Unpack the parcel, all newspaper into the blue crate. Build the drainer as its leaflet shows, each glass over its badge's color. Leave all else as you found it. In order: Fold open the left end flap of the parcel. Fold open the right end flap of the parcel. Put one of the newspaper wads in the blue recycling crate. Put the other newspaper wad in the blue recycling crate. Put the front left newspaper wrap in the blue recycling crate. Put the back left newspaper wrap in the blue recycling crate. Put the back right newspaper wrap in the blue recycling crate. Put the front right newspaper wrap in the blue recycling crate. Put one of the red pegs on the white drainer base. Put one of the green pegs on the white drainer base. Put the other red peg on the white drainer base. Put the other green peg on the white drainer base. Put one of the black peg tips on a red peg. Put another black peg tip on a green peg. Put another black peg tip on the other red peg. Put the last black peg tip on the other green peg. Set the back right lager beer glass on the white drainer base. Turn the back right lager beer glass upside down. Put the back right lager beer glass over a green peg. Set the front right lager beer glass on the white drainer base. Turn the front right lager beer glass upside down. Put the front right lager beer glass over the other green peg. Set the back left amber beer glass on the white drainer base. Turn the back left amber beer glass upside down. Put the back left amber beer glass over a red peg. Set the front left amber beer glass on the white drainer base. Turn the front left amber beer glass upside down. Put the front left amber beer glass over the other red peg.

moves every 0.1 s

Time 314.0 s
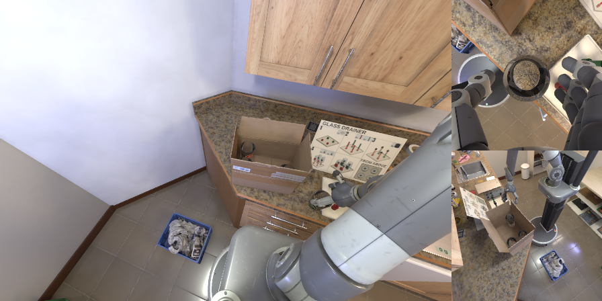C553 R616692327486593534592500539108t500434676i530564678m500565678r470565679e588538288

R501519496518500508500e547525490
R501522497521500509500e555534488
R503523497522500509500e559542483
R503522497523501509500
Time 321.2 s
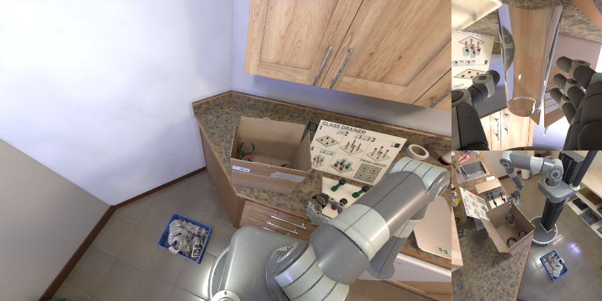C553 R616708326464530588408501462089t500443676i530555678m500556678r470555678e624600308

R500485502470500488500e439436542
R500487503470500488500e432440535
R498490504471500488500e428444527
R498491504471500488500e427450518
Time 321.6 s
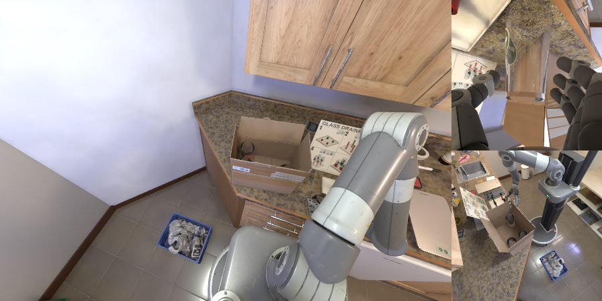C553 R616703326473570566408501461089t500443676i530555678m500556678r470555678e596574323

R498492503471500488500t500505500i500495500m500495500r500495500e427456510
R499495504472500489500e432463504
R498497505472500489500t500505500i500495500m500495500e438473501
R499497505473500489500i500499500m500499500r500499500e443484504
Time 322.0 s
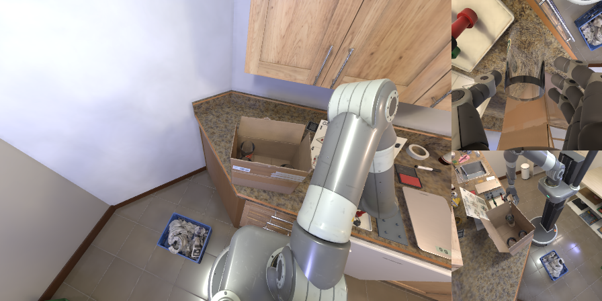C553 R615701327486594531408499461081t500447676i530551678m500551678r470551678e568558325

R499498505475500489500t500501500i500499500m500499500r500499500e443501513
R499500505478500489500t500502500i500499500m500499500r500499500
R500501504485500493500t500502500i500497500m500498500r500498500
Rt500505500i500495500m500495500r500495500
